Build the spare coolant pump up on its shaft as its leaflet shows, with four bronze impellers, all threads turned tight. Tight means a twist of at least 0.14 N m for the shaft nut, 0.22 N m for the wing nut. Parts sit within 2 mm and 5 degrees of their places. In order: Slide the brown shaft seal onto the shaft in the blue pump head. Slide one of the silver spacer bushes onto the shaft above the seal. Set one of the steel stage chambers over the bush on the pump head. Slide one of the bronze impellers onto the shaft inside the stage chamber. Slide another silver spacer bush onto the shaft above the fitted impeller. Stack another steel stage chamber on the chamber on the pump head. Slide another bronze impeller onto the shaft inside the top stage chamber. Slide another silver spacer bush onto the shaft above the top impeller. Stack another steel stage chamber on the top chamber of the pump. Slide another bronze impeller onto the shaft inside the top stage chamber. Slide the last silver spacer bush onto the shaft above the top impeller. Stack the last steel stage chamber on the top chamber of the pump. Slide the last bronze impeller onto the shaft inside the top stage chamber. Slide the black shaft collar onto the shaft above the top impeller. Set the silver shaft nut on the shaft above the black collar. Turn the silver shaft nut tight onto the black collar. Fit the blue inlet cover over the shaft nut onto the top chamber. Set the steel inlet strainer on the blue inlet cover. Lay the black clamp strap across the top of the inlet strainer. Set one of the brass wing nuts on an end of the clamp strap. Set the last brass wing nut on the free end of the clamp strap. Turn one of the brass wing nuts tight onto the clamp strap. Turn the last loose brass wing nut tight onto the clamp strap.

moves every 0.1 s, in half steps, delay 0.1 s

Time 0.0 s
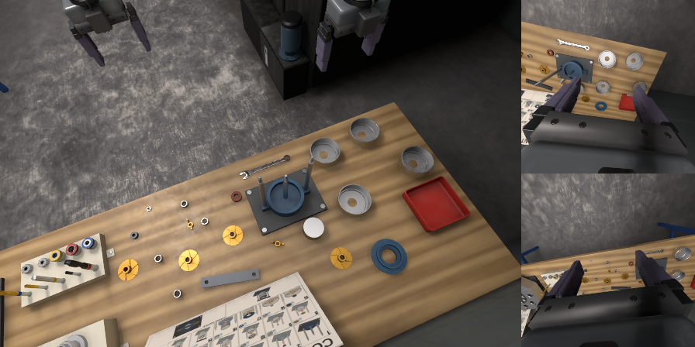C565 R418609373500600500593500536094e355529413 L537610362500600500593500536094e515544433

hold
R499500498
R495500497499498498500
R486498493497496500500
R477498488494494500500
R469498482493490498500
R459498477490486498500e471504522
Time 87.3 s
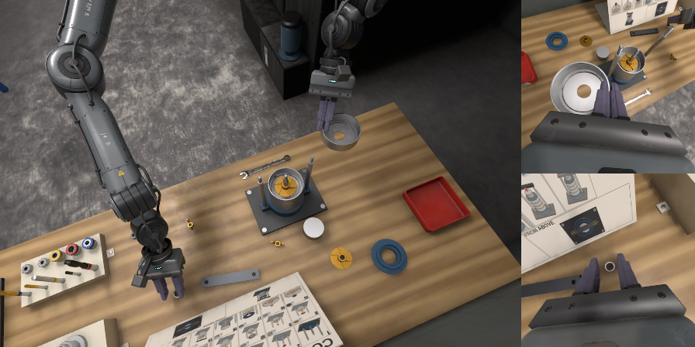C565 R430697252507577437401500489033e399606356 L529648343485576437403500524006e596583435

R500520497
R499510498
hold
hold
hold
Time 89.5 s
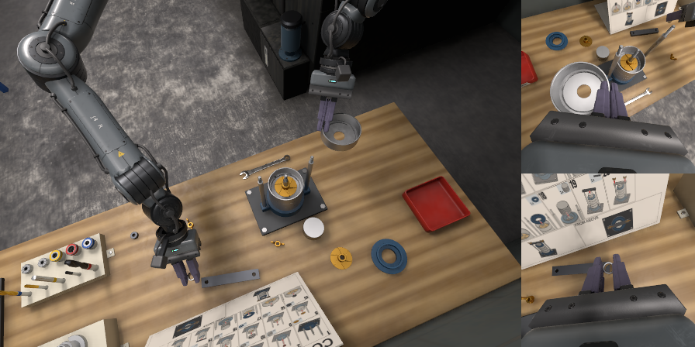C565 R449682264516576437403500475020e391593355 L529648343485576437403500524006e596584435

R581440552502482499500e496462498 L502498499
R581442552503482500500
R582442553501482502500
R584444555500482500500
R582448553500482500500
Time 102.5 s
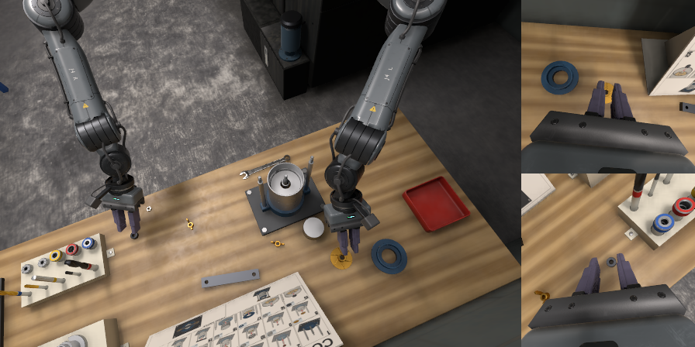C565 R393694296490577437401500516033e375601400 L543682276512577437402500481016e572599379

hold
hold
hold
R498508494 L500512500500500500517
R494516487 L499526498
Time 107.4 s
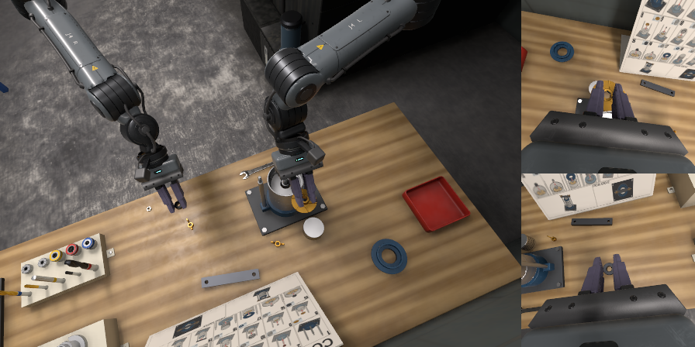C565 R439668304524576440407500463021e376585397 L515653301520576438405499469019e566587376

R585450522500474500500 L462484564503494500500e462446493
R579452519500474500500 L472496550502496499500e464458494
R570460517502478499500 L481504537502496499500e472466498
R556468516502482499500 L490508522e480478498
R542474512500486500500 L495508510e486486499
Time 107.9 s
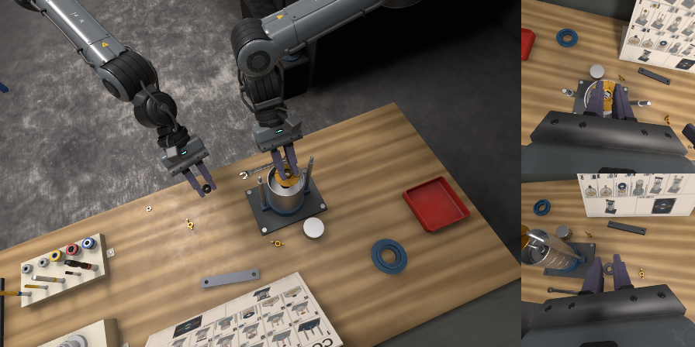C565 R461655310538577448419500441021e383577395 L507651315523577440407500464019e556574374

R526482506500492500500 L497506503e493486501
R514492504500496500500
R504498502500498500500
hold
R499500498
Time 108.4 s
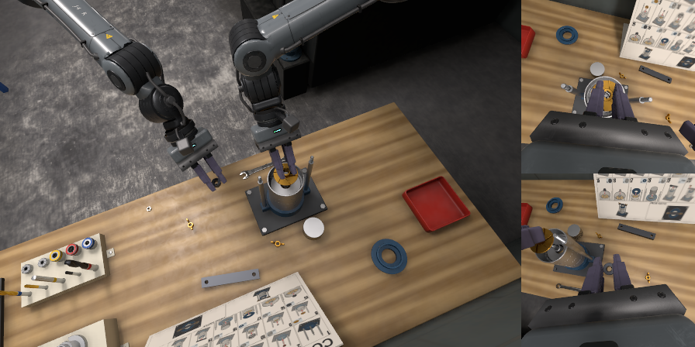C565 R465652311540577450422500438021e385575394 L506652316523577440407500464019e555572374

hold
hold
L500510500e497498500
L500520500e492496499
L500530500e489494499
L501538502e485498497
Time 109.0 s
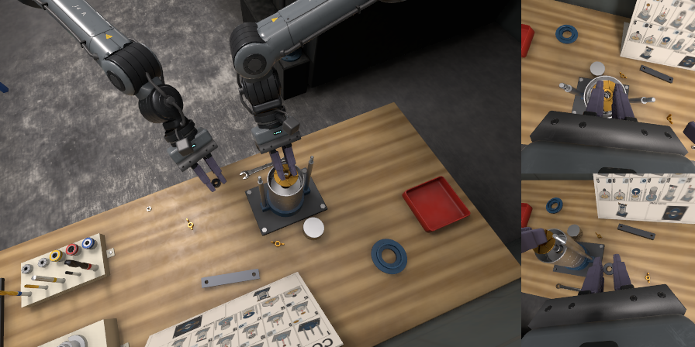C565 R465652311540577450422500438021e385575394 L506654316523577440407500464019e555572374

L500534500e485498497
L500526500e489496499
L500518500500498500500
L501514502500494500500
L500510500500494500500
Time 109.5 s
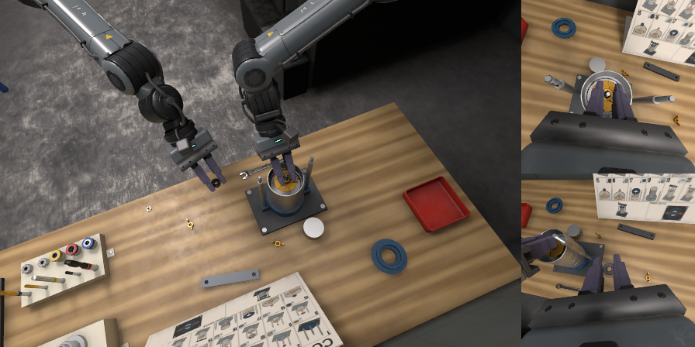C565 R465652311540577450422500438021e385575394 L507662316524577440407500463019e550572373

L500508500500494500500
hold
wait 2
L500500500500500500514
hold
hold
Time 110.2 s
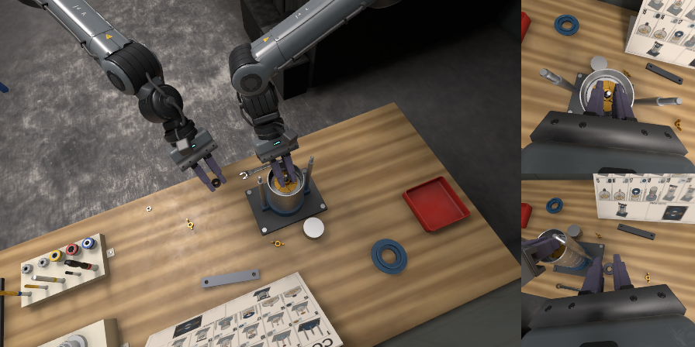C565 R465652311540577450422500438021e385575394 L507664316526577441408500460019e549573373

hold
hold
hold
L498496504
L496486511e497484503
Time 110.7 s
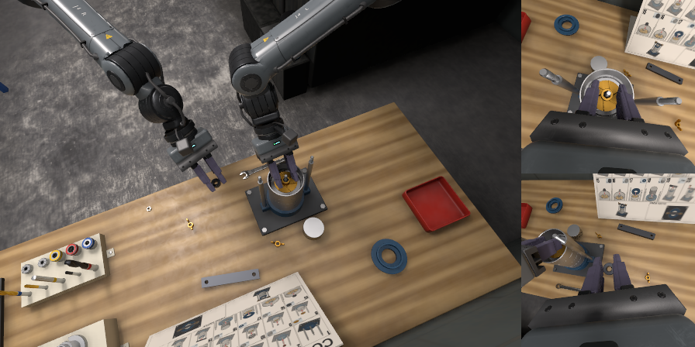C565 R465652311540577450422500438021e385575394 L506664316526577441408500460033e549573373

L493472516e490462506
L491462521e488448510
R503500500 L501460507500502500500e499454511
R510500505 L516466481
R522500510 L538472455500504500500
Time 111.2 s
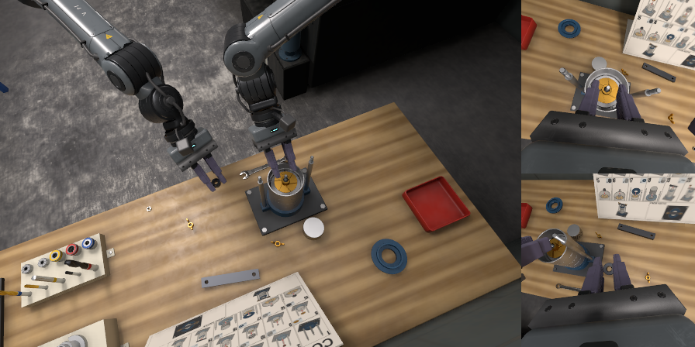C565 R465652311540577450421500438021e385575394 L506655319525576441408500461033e547563375

R533500514 L556478436500506500500
R547500521 L572490428500506500500
R562500529 L579502430500506500500
R570500532 L583518437500506500500e566534509
R571500531 L584534444500506500500e564542511
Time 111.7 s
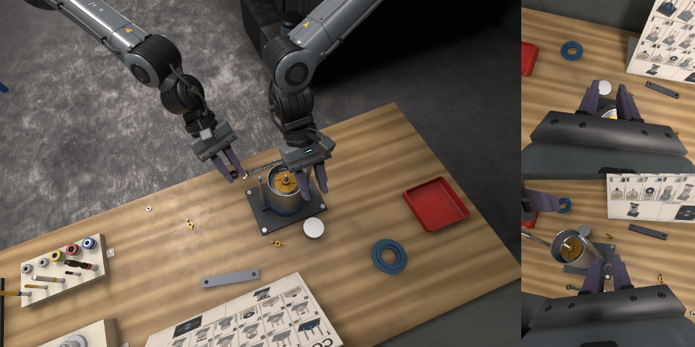C565 R478652317540577450422500438021e390575392 L524652301522577440406500466033e561563378

R572500526 L583548450500506500500e557546512
R572500517 L579556457498506501500e553550513
R568500503 L577564461498506501500e549558514
R562500489 L577568463500506500500e535554510
R551498480 L575570465500506500500e528554511
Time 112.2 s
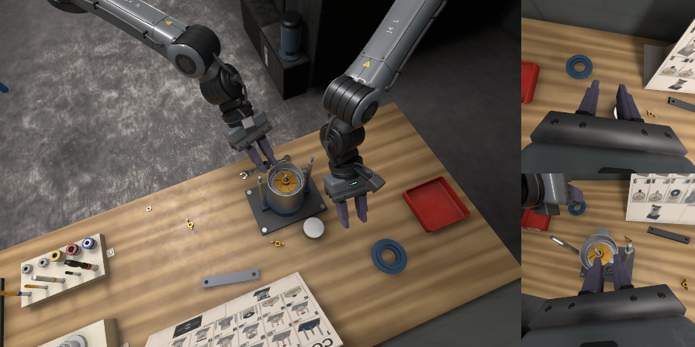C565 R499652321540577450422500438021e407576388 L548669288519577439404500471033e577579381

R541498478 L574570466498506501500e523554509
R531500481 L573572469498504501500
R524502488 L570570471500504500500
R513504491 L560564472500504500500
R505506496 L547552475498504501500
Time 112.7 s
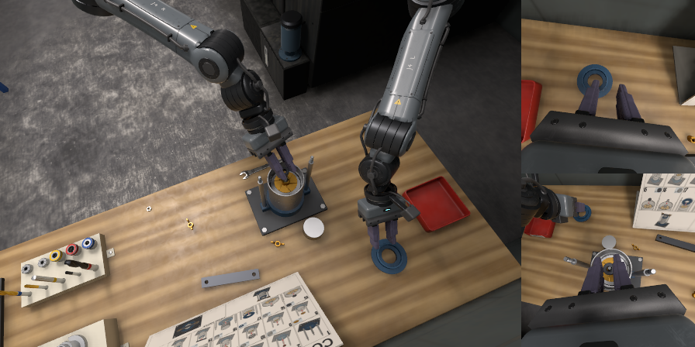C565 R507653316540577450422500438021e417578388 L568687279516577438403500475033e579593382

R500506497 L534538484e496544501
R500504500 L522526492500502500500
R500502500 L513514497
L503504497
hold
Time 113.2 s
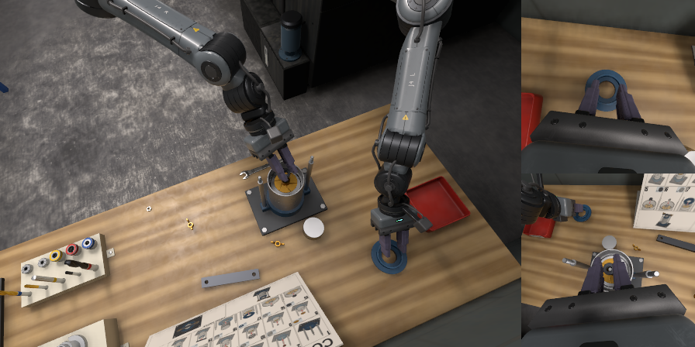C565 R507654316540577450421500438021e418579388 L574693276515577438403500477033e578599382

L500500500
hold
R500504500 L500500500500500500540
R500510500 L499500498500500500540
R501514502 L500500500500500500540
R501514502 L500500500500500500540
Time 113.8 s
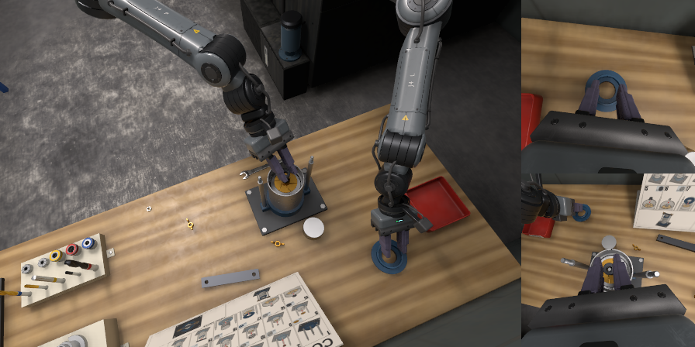C565 R507655316540577450422500438021e418580388 L574694276515577438403500477033e578600382

R500518500 L500502497500500500540
R500524500 L501508492500500500533
R500524500 L501516486
R500518500 L503526485
R500510500 L501528486
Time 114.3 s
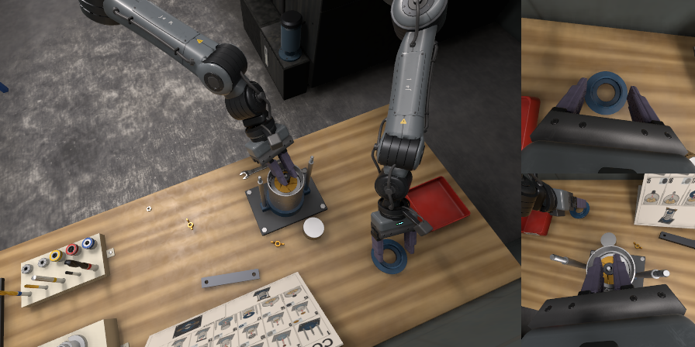C565 R507661316540577450422500438021e418583387 L574696274515577438403500477082e573604381

L502522493
L502512499
R500500500
hold
hold
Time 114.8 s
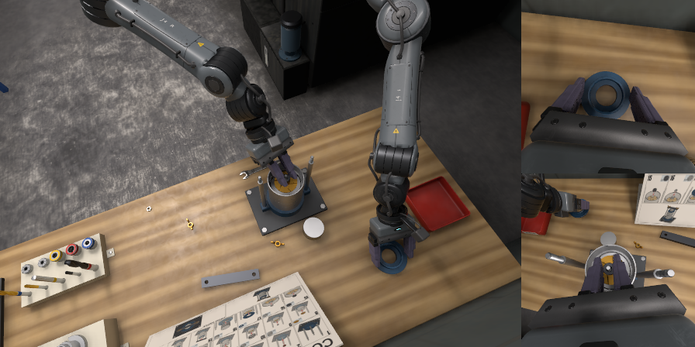C565 R507661316540577450422500438021e418584387 L575700273515577438403500477082e570607380

R500500500500500500512 L500498500500500500460
L500500500500500500460
L500500500499500498460
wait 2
L500500500501500502460
L500500500501500502490
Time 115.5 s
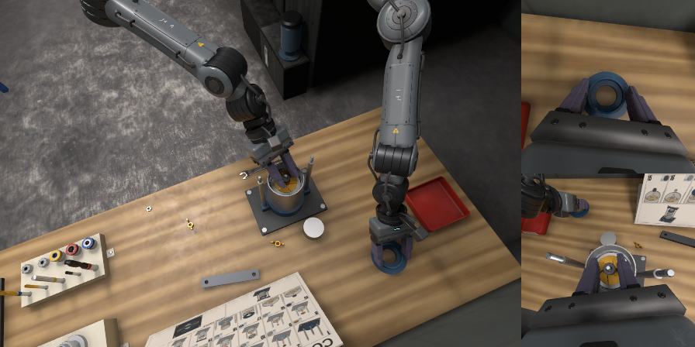C565 R507661316540577450422500438033e418584387 L575700273515576437403500477068e570607380

L500500500500500500490
R497496503 L500496500500500500490
R492486509 L500486500
R483476517 L497472500
R474468525 L493462504498502501500
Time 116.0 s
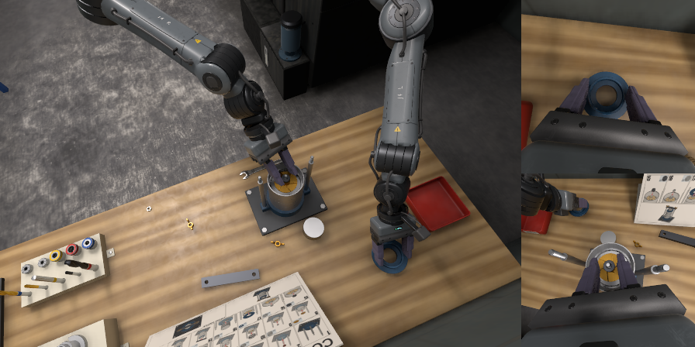C565 R505659318540577450422500438033e415581388 L575697273515577438403500477068e572604380

R458476528 L479460515500508500500
R441500527 L461466528500514500500
R423522518 L442470539500518500500
R411536510e424506515 L432468547500522500500
R403540501500498500500e422510519 L428464551500524500500
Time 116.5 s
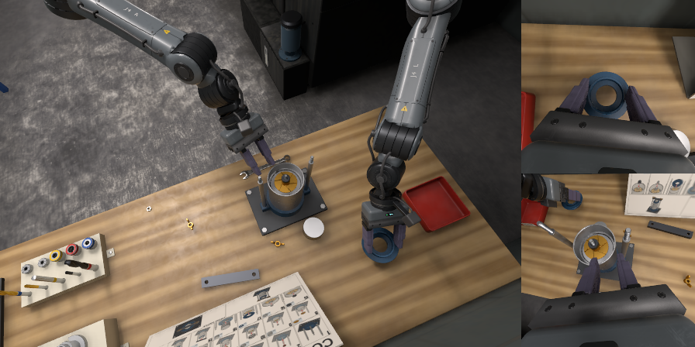C565 R488660324540577450421500438033e397579390 L562688281506576436400500490068e584594385

R401538495e423512524 L426462552500524500500
R400538494e431514524 L428464551500524500500e526464518
R401538492 L432466547501522502500
R402538489 L444470540501518502500
R402538489 L454476532500516500500
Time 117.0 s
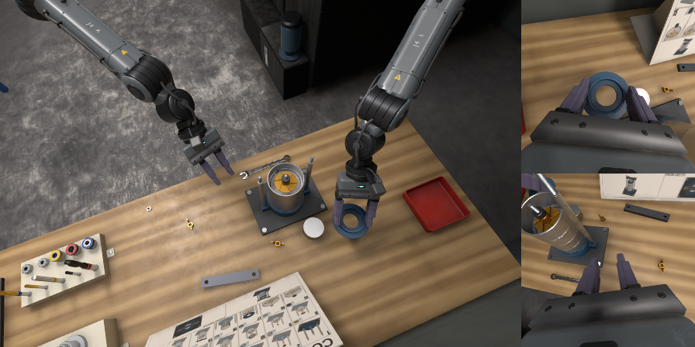C565 R460671322540577450422500437033e377584397 L544678295493577436401500511068e591585389

R402536489 L467482523500512500500
R400538491 L478488514500506500500
R400536491e460512527 L488494508500504500500
R403536491
R402536489500498500500
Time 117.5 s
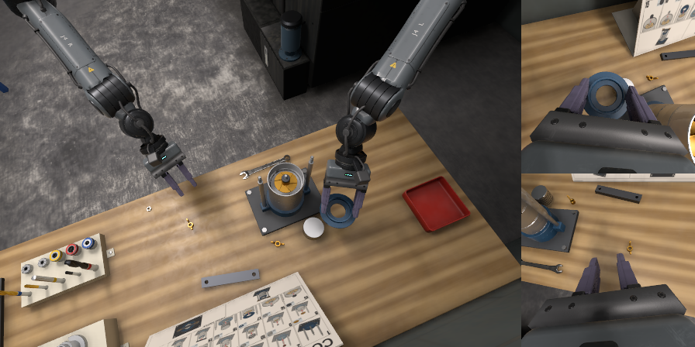C565 R435680319540577450422500437033e367587403 L538675299489577437402500518068e592584390

R400538491
R403536491
R406536491
R417530492
R431526493
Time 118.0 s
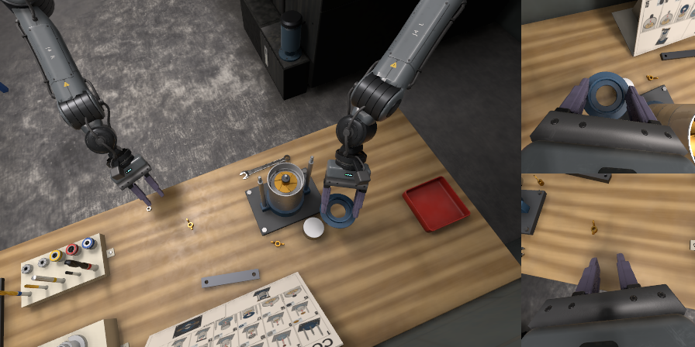C565 R407691316541577451423501437033e358594410 L538675299489577437402500518068e592584390

R451518495
R469512498
R483508499e497510505 L500498500
Re497510505
hold
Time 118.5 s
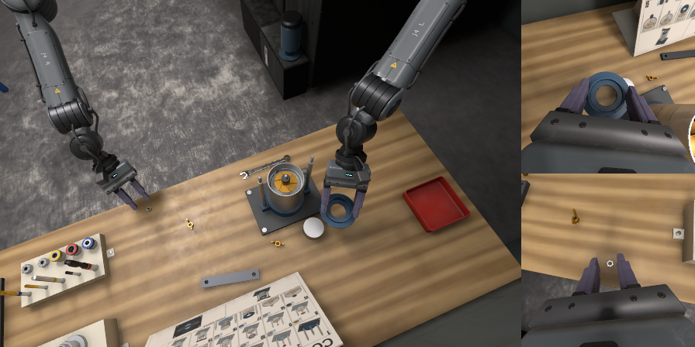C565 R399694316541577450423500437033e357597412 L538675299489577437402500518068e592584390

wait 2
R500498500
R503504497
R505512493498498501500
R509524489498494501500
R512534487500494500500
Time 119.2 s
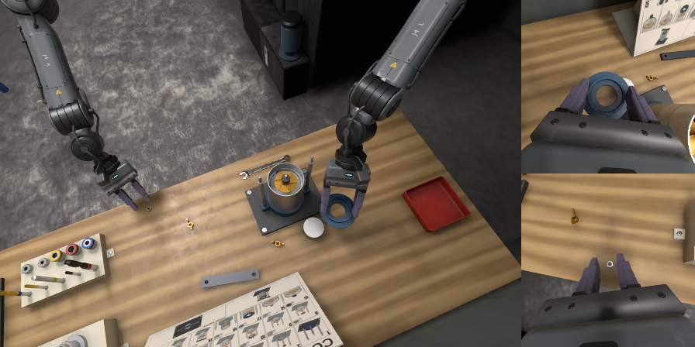C565 R399695315541577450423500436033e359599410 L538675299489577437402500518068e592584390

R512536490500496500500
R506526495500498500500
R502516499
hold
hold
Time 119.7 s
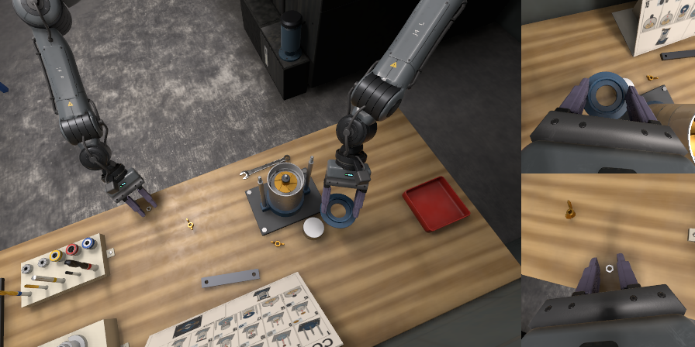C565 R401703313543577452425500434033e364603408 L538675299489577437402500518068e592584390

hold
R500500500500500500467
hold
hold
hold
hold
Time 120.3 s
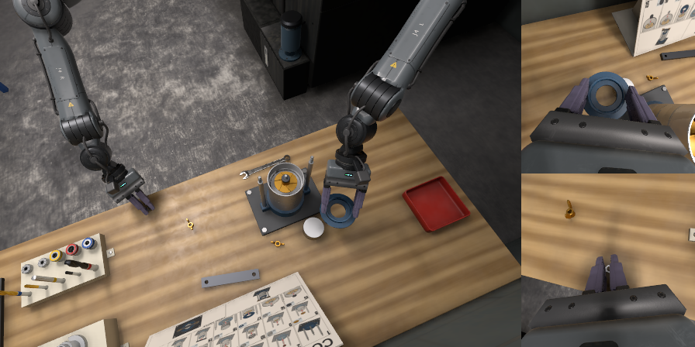C565 R401703313543577452425500434012e363603408 L538675299489577437402500518068e592584390

hold
R500492500
R500480500
R499464498
R499448498
R500450500
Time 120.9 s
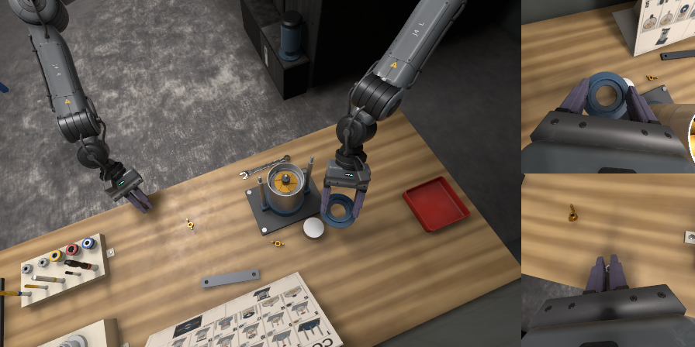C565 R401698313543577452425500434012e362601409 L538675299489577437402500518068e592584390

R500464500
R500482500
hold
R502498499
hold
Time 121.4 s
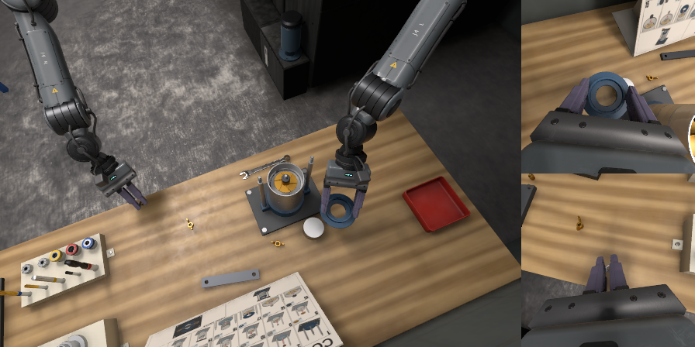C565 R401690313543577452425500434012e359595410 L538675299489577437402500518068e592584390

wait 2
B500500501
B500498508
B501495521
B503492536
B504490549
B504488559
